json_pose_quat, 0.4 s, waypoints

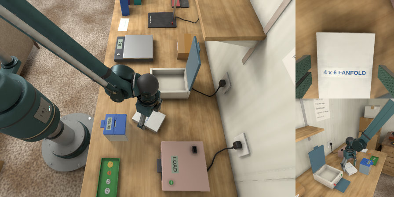R 757 -59 779, 0 0 -100, -48 -88 0, 130. Camera 775 -386 1581, -3 48 -88, 100 1 -3
{"arm": {"position": [0.757, -0.059, 0.779], "rotation": [0.001, -0.969, 0.248, 0.000], "gripper": 0.130}}

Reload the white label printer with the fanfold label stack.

{"arm": {"position": [0.756, -0.059, 0.779], "rotation": [0.001, -0.969, 0.249, 0.001], "gripper": 0.095}}
